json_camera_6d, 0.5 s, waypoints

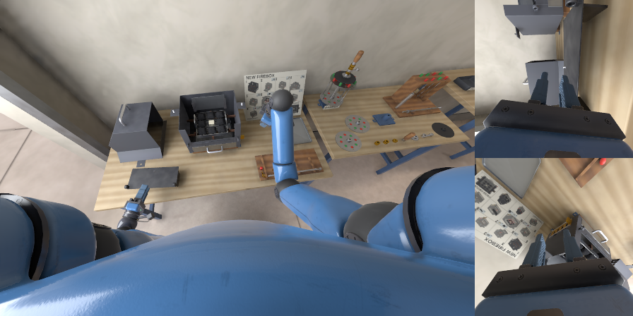R 134 -179 758, -6 6 100, -47 88 -9, 37. L -475 158 817, 11 -80 59, -23 55 80, 26. Base. Camera 905, 0 -48 -88
{"right": {"position": [0.134, -0.179, 0.758], "rotation": [0.878, 0.478, 0.027, -0.474, 0.876, -0.085], "gripper": 0.037}, "left": {"position": [-0.475, 0.158, 0.817], "rotation": [0.968, 0.219, 0.123, -0.227, 0.554, 0.801], "gripper": 0.026}, "base": [0.000, 0.000, 0.000]}

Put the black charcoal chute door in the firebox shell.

{"right": {"position": [0.134, -0.180, 0.759], "rotation": [0.878, 0.478, 0.026, -0.474, 0.876, -0.085], "gripper": 0.037}, "left": {"position": [-0.473, 0.191, 0.861], "rotation": [0.999, -0.041, 0.026, -0.003, 0.481, 0.876], "gripper": 0.026}, "base": [0.000, 0.000, 0.000]}
